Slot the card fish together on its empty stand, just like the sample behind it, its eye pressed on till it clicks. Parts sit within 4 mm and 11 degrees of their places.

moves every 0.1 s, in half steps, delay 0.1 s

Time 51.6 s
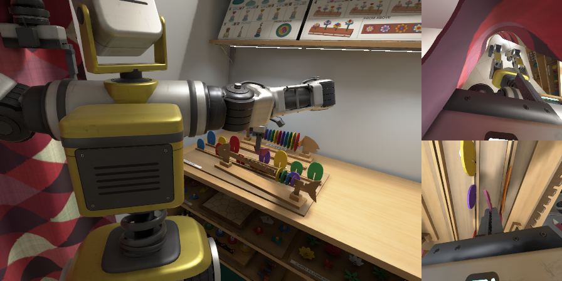C523 R556605476500600501471500404003e580531411 L400526387500600500598500522110e357481330

R541470392498444499500
R541474392498444499500
R541476392498444499500e506544378
R541478392498444499500e494546376
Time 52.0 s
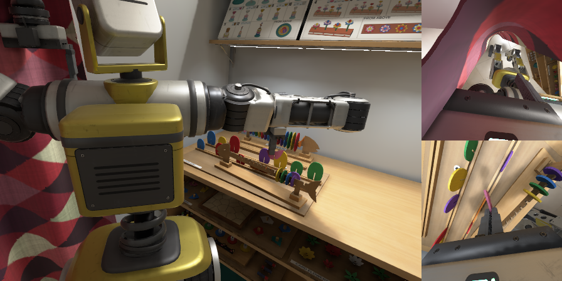C523 R565599453500600501513501401003e588538385 L400526387500600500598500522110e357481330

R539482393498444499500e483536383
R541486392498446499500e474522386
R541490392497450501500e466510386
R538496397497456501500e461488393
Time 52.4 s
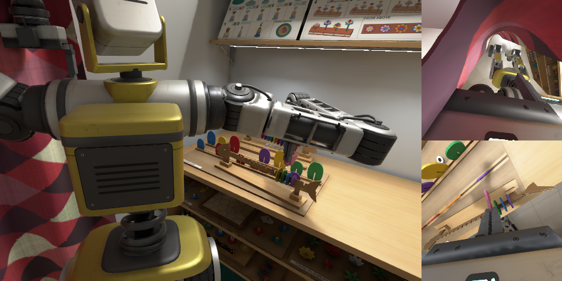C523 R573595430500600501552501414003e584546358 L400526387500600500598500522110e357481330

R530504419498470499500e466480417
R521510448500482500500
R511514474500490500500
R502516492
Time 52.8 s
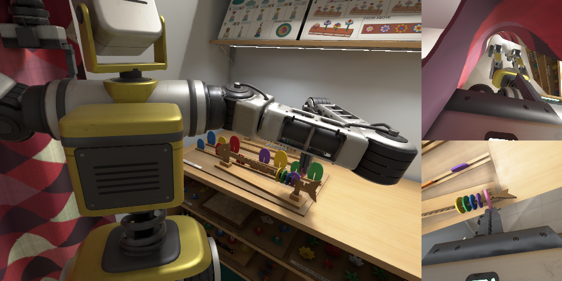C523 R580595413500600500570500428003e577544340 L400526387500600501598500522110e357481330

R500512500
R501508503
R500504500
hold
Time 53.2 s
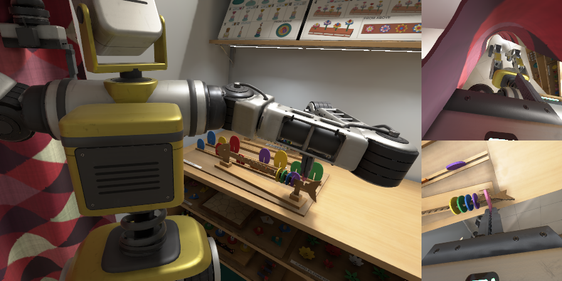C523 R580597411500600500572500430003e576544339 L400526387500600501598500522110e357481330

hold
hold
R500508500
R498516499
R498520499
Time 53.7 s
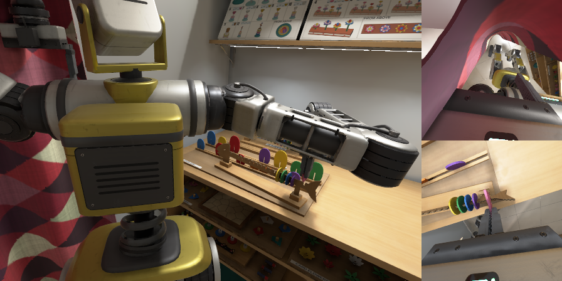C523 R580598411500600500572500430003e576544339 L400526387500600501598500522110e357481330

R500524500
R500532500e498510499
R499536502
R498532499
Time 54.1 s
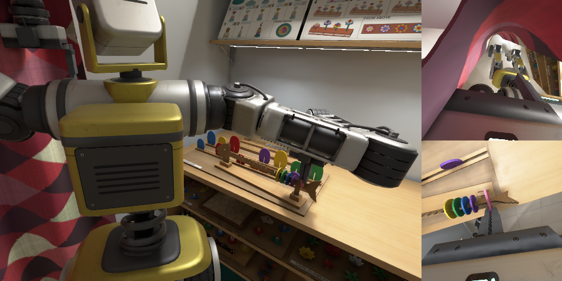C523 R580603411500600500572500430003e576545339 L400526387500600501598500522110e357481330

R498530499e503494503
R501518503e504490501
hold
hold
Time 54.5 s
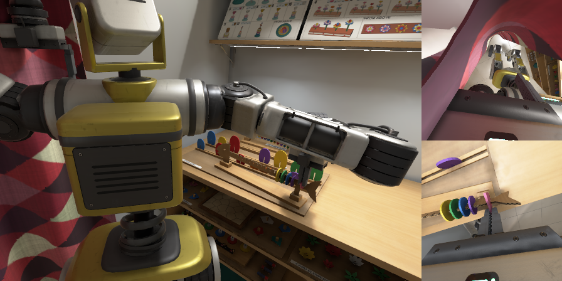C523 R580606410501600500572500430003e576544339 L400526387500600501598500522110e357481330

hold
R501502503
R503486503
R503472503
R502462501
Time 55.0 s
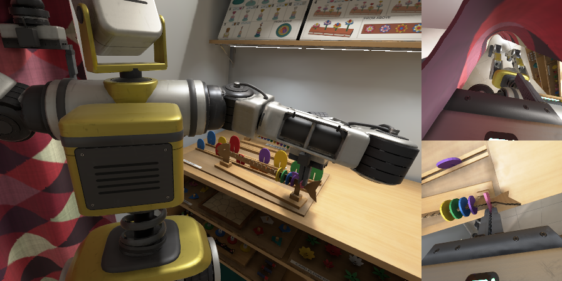C523 R580605411500600500572500430003e577543339 L400526387500600500598500522110e357481330

R500470500e499500497
R500482500
R500490500
R500494500
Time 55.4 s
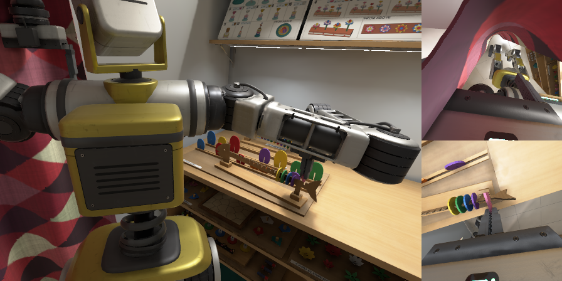C523 R580599411500600500572500430003e577543339 L400526387500600500598500522110e357481330

R500498500
hold
hold
hold
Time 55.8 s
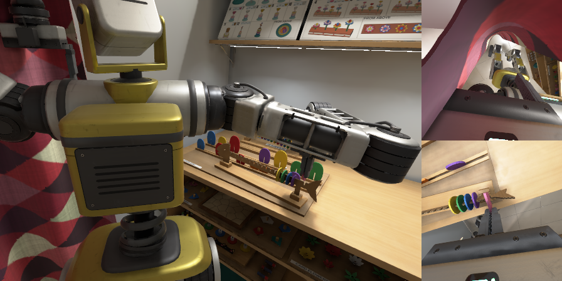C523 R580598411500600500572500430003e577542339 L400526387500600501598500522110e357481330

hold
hold
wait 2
R500490500
R501482503499498497500
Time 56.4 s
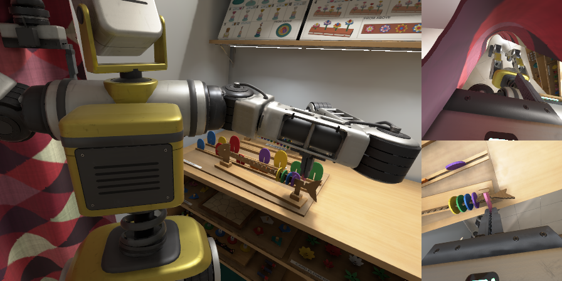C523 R580598411500600500572500430003e577542339 L400526387500600501598500522110e357481330

R510484516499484483500
R519490533497466465500
R531496559491452449500e537474569
R540498578486444441500e543470600
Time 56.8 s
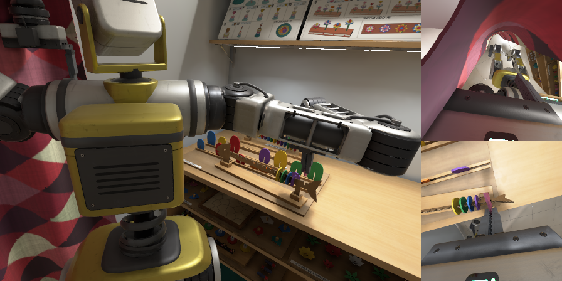C523 R583595414513599500579489440003e579539343 L400526387500600501598500522110e357481330

R543500588478442438500e540470618
R542500585472446438500e531476626
R533502567472456445500
R521504545476466457500
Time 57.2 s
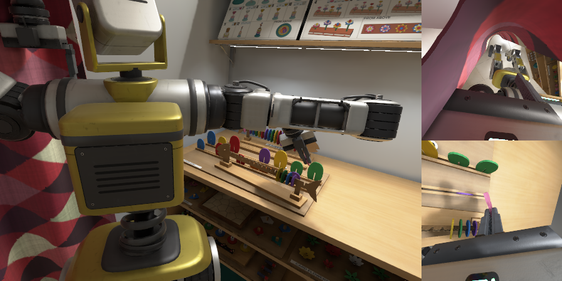C523 R590594430551586499583451475003e588533367 L400526387500600501598500522110e357481330

R512504521487480477500
R505504504494494492500
hold
hold
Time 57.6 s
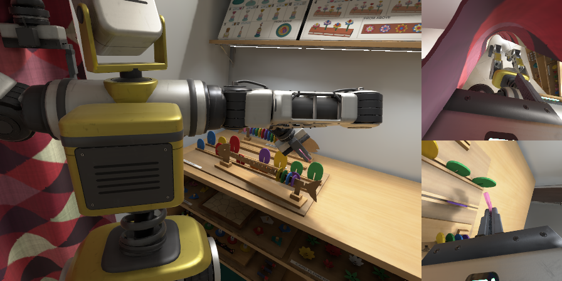C523 R595595438572570501570428501003e588532379 L400526387500600501598500522110e357481330

R500500500
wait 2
R492500485510516522500
R482500465519534546500
R471500440519546559500e492512409
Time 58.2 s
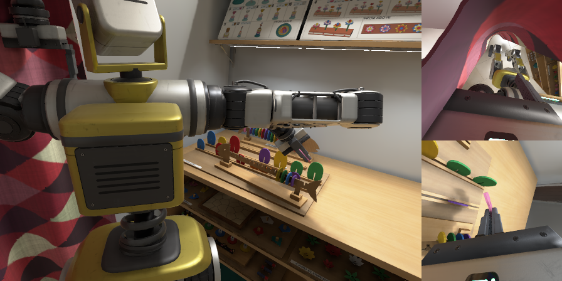C523 R594596438570571500571430500003e588532376 L400526387500600500598500522110e357481330

R464500423516552562500e483526398
R460500416511556563500
R459498417505558563500
R465498434498556558500
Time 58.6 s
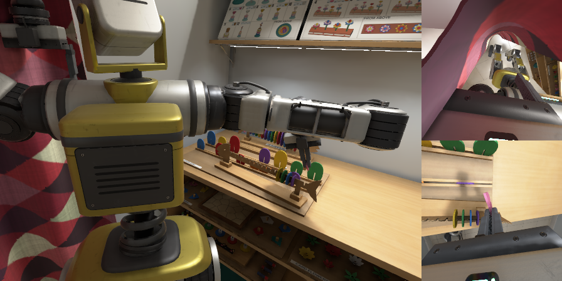C523 R587595422526596492587473458003e585536355 L400526387500600500598500522110e357481330

R474500458493548548500
R485506481495528528500e495498490
R494512494497508510500e501486498
R499512497e502488501
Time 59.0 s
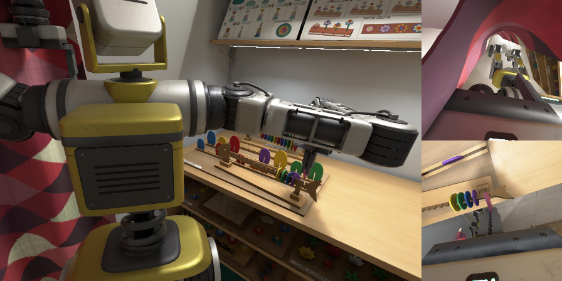C523 R581596412488599488572500430003e581539346 L400526387500600500598500522110e357481330

R500508500
R502504501
hold
hold
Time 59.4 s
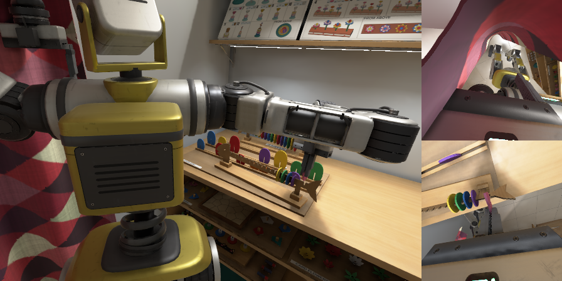C523 R581597411488598487572500431003e582537347 L400526387500600501598500522110e357481330

hold
R500506500
R502514501
R502520501
R500524500
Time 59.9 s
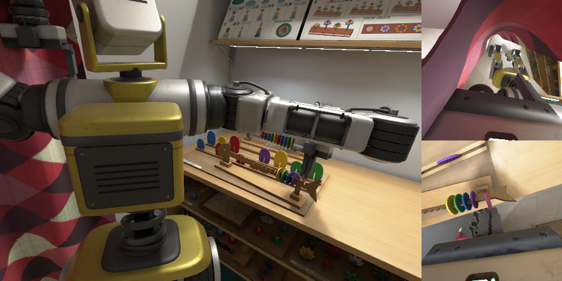C523 R581599411488598487572500431003e582537347 L400526387500600501598500522110e357481330

R500532500
R500536500
R502528501
R500516500
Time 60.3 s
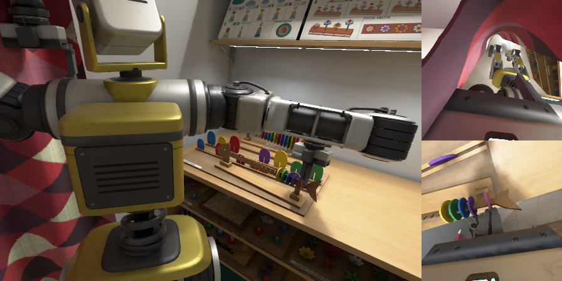C523 R581606411488598487572500431003e582537348 L400526387500600501598500522110e357481330

hold
hold
hold
R500500500500500500510
R500500500500500500506
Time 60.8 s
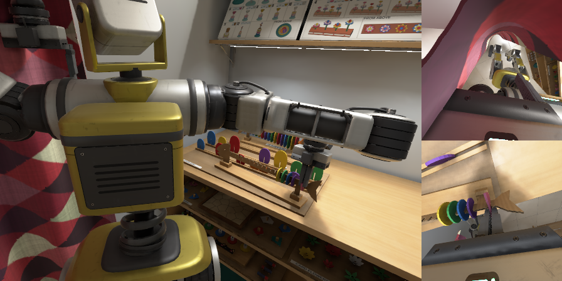C523 R581608411488598487572500431003e582537348 L400526387500600501598500522110e357481330

hold
hold
R500484500e497508495
R500456500
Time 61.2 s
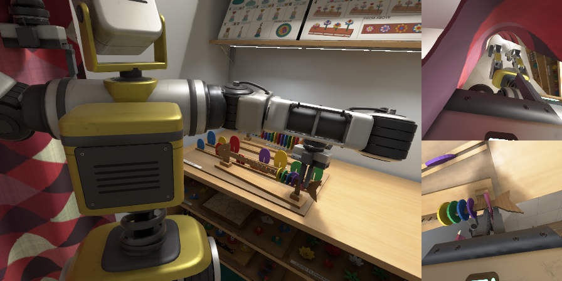C523 R581607411488598487572500431008e582537348 L400526387500600501598500522110e357481330

R494446511502506501500
R482458530502514501500
R464476558501526498512
R446488588501542498500e525504571
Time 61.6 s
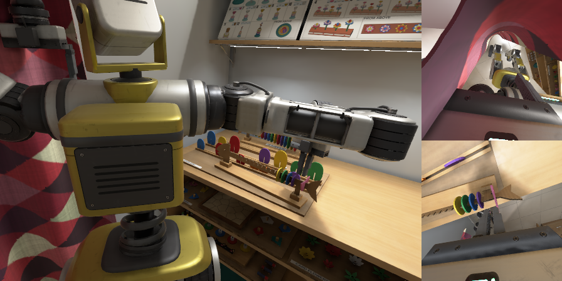C523 R578598416487599489567500425013e582537349 L400526387500600501598500522110e357481330

R434498605503558499500e525506586
R432508613504572499500e520500595
R432514613504578501500e513498595
R432518613503580505500
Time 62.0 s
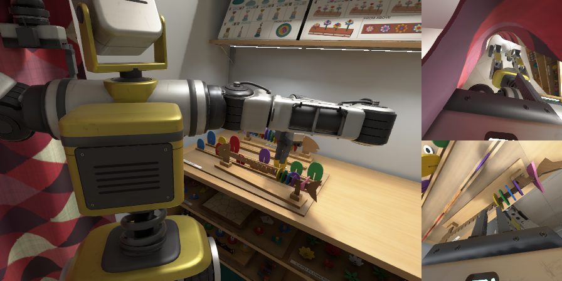C523 R564598439485599497527501404020e587537367 L400526387500600501598500522110e357481330

R432522613504578508500
R432528613503578509500
R433530611501574509500
R433530611501568511500
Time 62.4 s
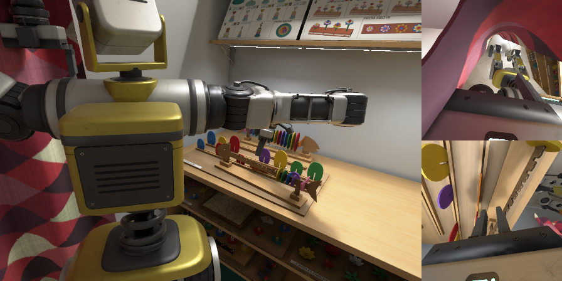C523 R551602460482598507476503403020e587535390 L400526387500600501598500522110e357481330

R442530595501552509500
R459530569502534507500
R478528541503520505500
R493522517
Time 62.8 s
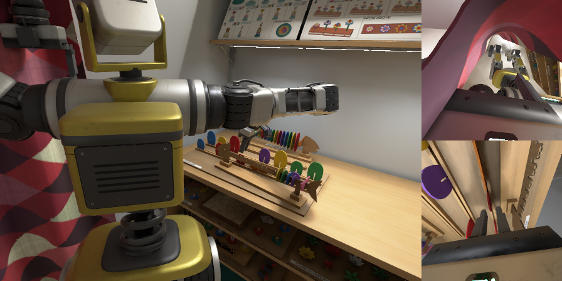C523 R538609481480597515439500421020e581533411 L400526387500600501598500522110e357481330

R499512504
R502504501
hold
hold
R503518499
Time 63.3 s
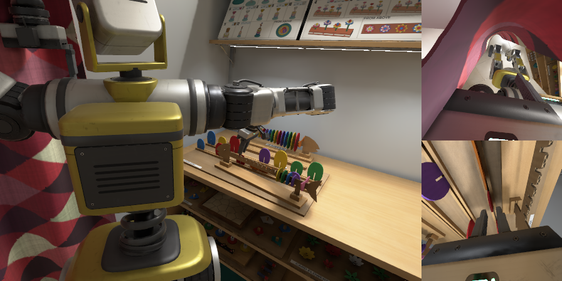C523 R537612482479596516438500422020e579534413 L400526387500600501598500522110e357481330

R503534499
R501532498
R500518500500500500480
R500508500
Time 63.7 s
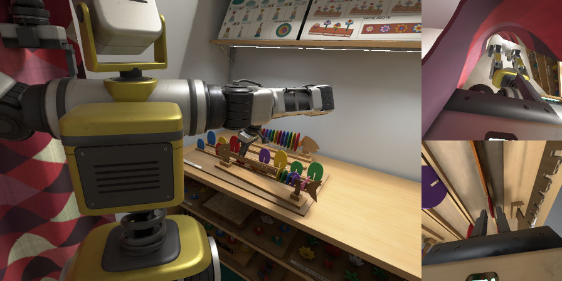C523 R538617482479596516438500422020e579535414 L400526387500600501598500522110e357481330

R501504498
hold
R501500498
R501476498
R503450499498498499500
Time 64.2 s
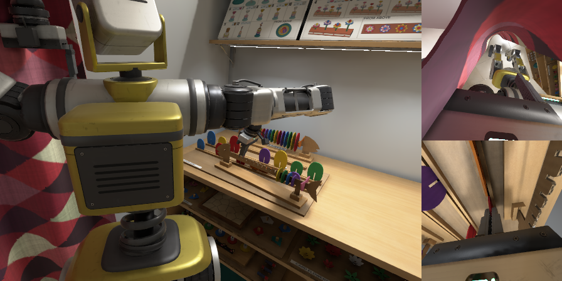C523 R538617482479596517438500422003e579535414 L400526387500600501598500522110e357481330

R506438489499488497500
R512442475499474496500
R527448450498452493500
R539454426496430492500
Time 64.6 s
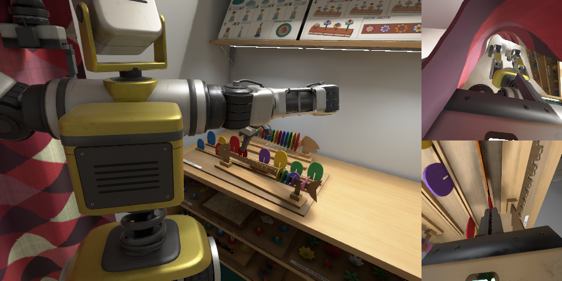C523 R539606479480597514446501416003e581533409 L400526387500600501598500522110e357481330

R549456407497418495500
R557460396497414497500e522512413
R559464391496414499500e516518413
R556468392496414501500e511520415
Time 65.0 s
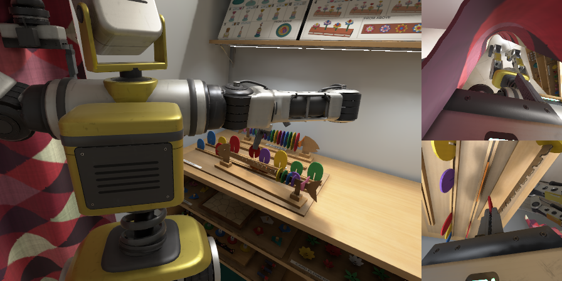C523 R550596460480598501500501400003e587534393 L400526387500600500598500522110e357481330

R551474401494416504500e504520428
R545482414494422506500
R532490439496440507500
R521498463496462505500
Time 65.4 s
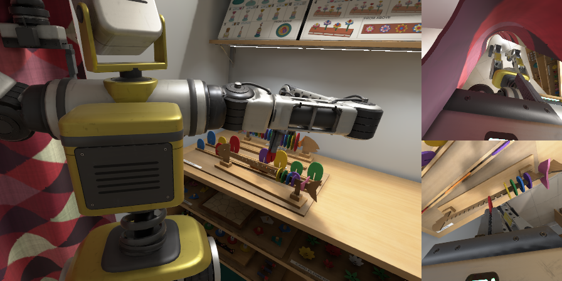C523 R560590441481597488553500415003e588538377 L400526387500600501598500522110e357481330

R509506484497482501500
R504512495
R500512500
R500510500500500500500
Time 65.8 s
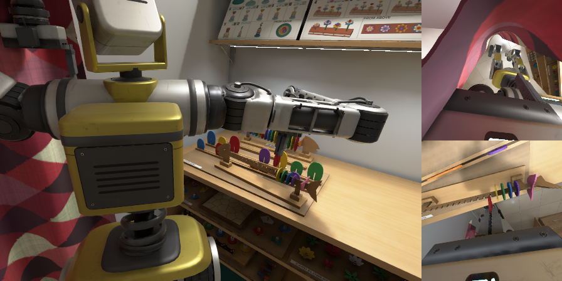C523 R564591434482597481572500430003e588538374 L400526387500600500598500522110e357481330

hold
hold
hold
R500506500
R498514499
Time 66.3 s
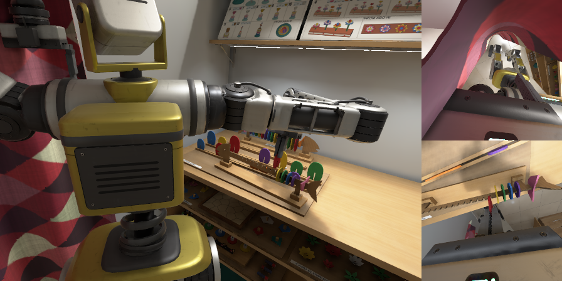C523 R564592434482597481572500431003e588538374 L400526387500600501598500522110e357481330

R498520499
R500524500
R502534501
R499540502
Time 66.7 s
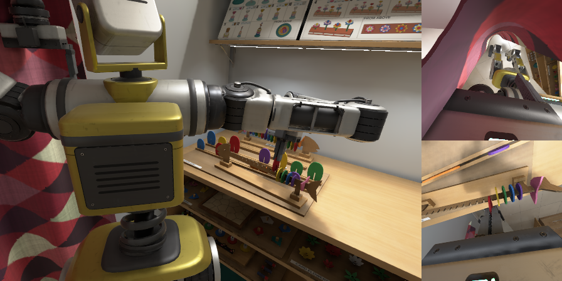C523 R563596434482597481572500430003e588538374 L400526387500600501598500522110e357481330

R500536500
R500526500
R500516500e499506502
R500510500
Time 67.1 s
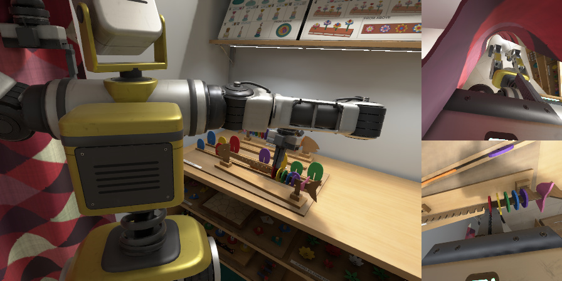C523 R563604434482597481572500431003e588537375 L400526387500600501598500522110e357481330

hold
R500502500
hold
hold
R500502500500500500510
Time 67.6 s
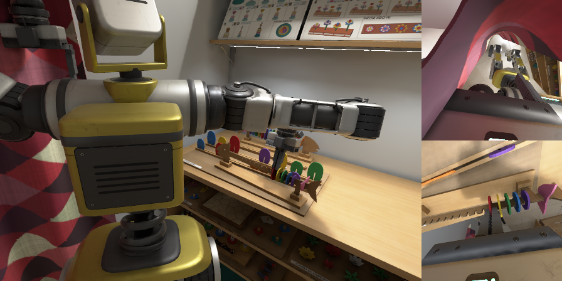C523 R563605434482597481572500430003e588538375 L400526387500600501598500522110e357481330

R500502500500500500506
hold
hold
R500486500
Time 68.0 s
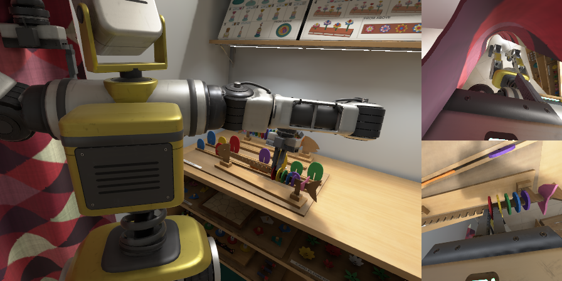C523 R563605434482597481572500430009e588538375 L400526387500600501598500522110e357481330

R500464500
R506460502499512497500
R515472505499536489500
R530490512499560483511e499506491
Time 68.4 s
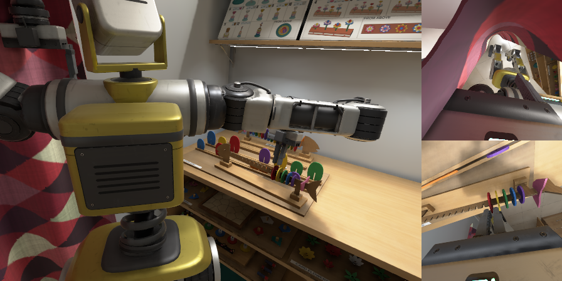C523 R564599435483597482567498425009e588538374 L400526387500600501598500522110e357481330

R543504516499576479500e499502496
R553516519499586479500e500500494
R556522520500590479500e500500494
R556528522504590480500e499504496
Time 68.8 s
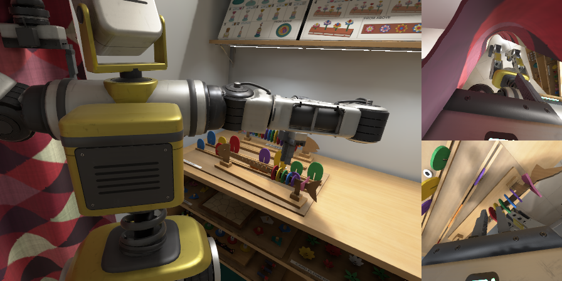C523 R574600438490599490513491401020e588538373 L400526387500600501598500522110e357481330

R556532522506590483500
R549534518507584485500
R536534514508570488500
R520530509506548494500
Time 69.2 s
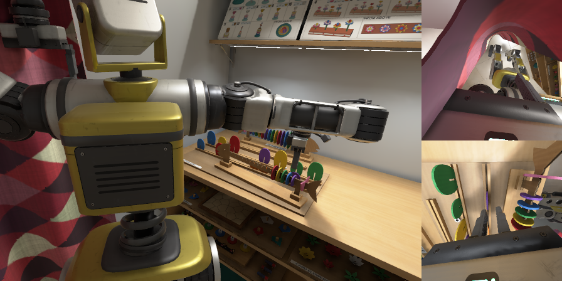C523 R585607442498600498450497413020e588538373 L400526387500600501598500522110e357481330

R508522502503522497500
R502512501
hold
hold
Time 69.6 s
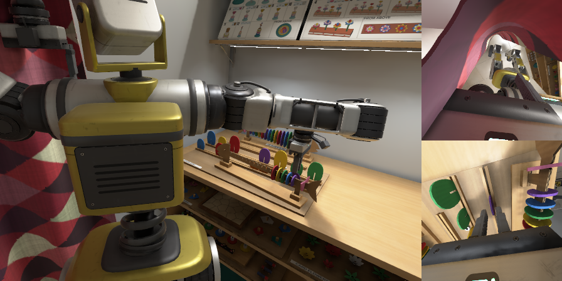C523 R587611443500600500437500422020e588538373 L400526387500600501598500522110e357481330

hold
R498516499e499508502
R498530499
R500526500
R500516500500500500480
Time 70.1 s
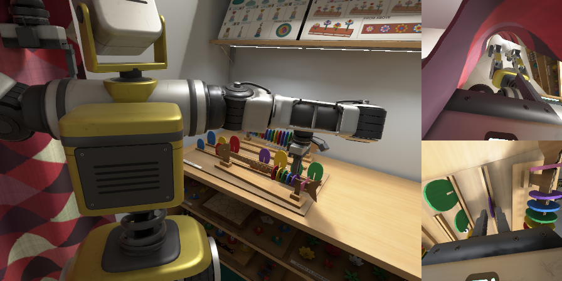C523 R587614443500600500438500422020e588539374 L400526387500600501598500522110e357481330

hold
R500502500
hold
R500496500
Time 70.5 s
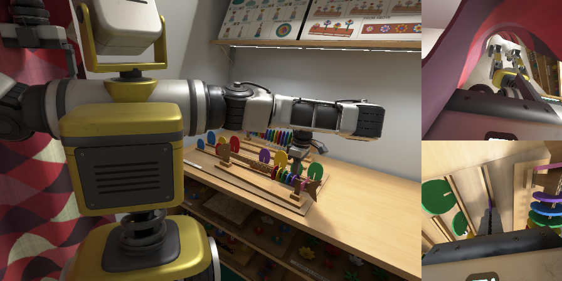C523 R587617443500600500438500422003e588538375 L400526387500600501598500522110e357481330

R500470500
R498442499500496500500
R489426496500476500500
R475424494500450500500e498504487
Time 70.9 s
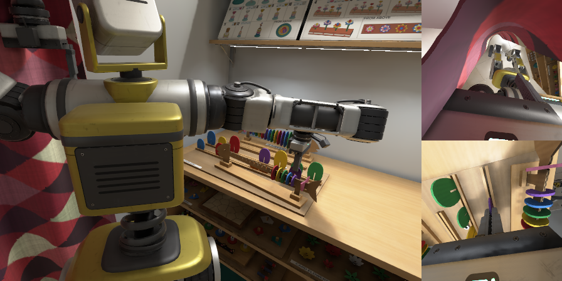C523 R586608443500600501441501420003e588538373 L400526387500600501598500522110e357481330

R459426491498430499500e499502491
R444430490498416499500e499504496
R437438486498410499500
R435448485499410502500
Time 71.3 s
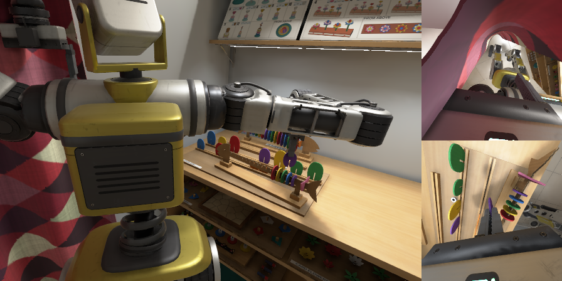C523 R576592441501600500492500400003e588539370 L400526387500600500598500522110e357481330

R435464485499410502500
R439480488499412502500e501498509
R452504491500422500500e500504506
R468524494500438500500e500500506
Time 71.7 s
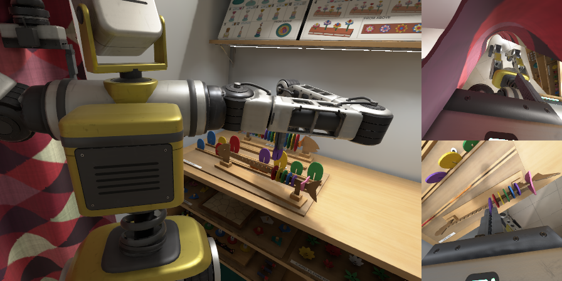C523 R563585438500600500555500417003e588538371 L400526387500600500598500522110e357481330

R484528497499466502500e500500500
R496520499
R499512502
R500510500
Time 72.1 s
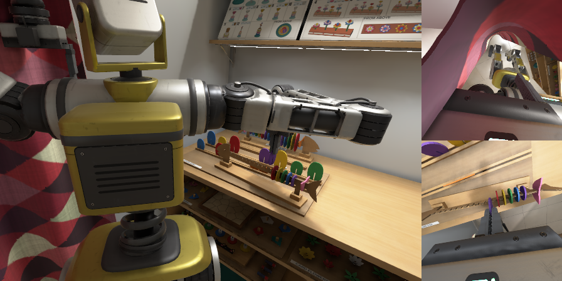C523 R560590437500600500572500431003e588538371 L400526387500600501598500522110e357481330

hold
hold
hold
R500506500
R500514500
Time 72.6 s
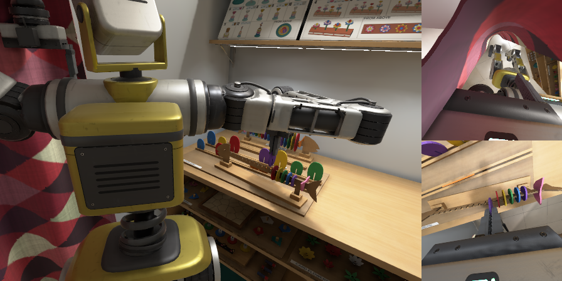C523 R560591438500600500572500430003e588538371 L400526387500600501598500522110e357481330

R500520500
R500524500
R500536500
R500544500
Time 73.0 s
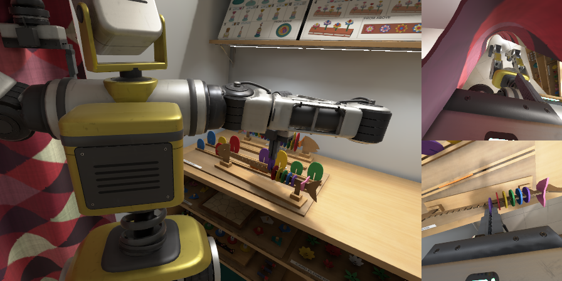C523 R560595437500600500572500430003e588538371 L400526387500600501598500522110e357481330

R500538500
R500526500
R500516500
R500512500
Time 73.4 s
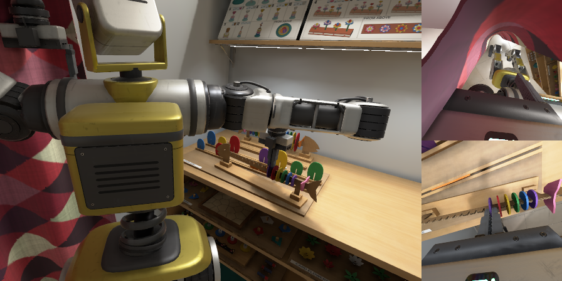C523 R560604437500600500572500430003e588537372 L400526387500600501598500522110e357481330

hold
hold
hold
hold
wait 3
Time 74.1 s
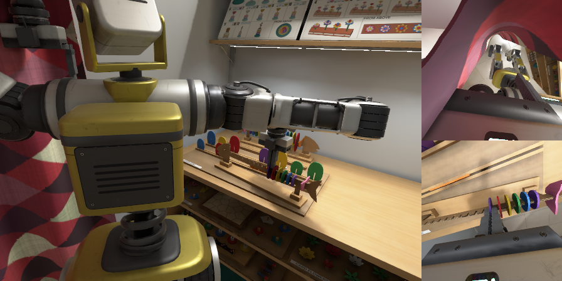C523 R560605438500600500572500430003e588537372 L400526387500600501598500522110e357481330

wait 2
R500502500500500500510
R500502500500500500506
hold
R500484500
R500462500e499510489
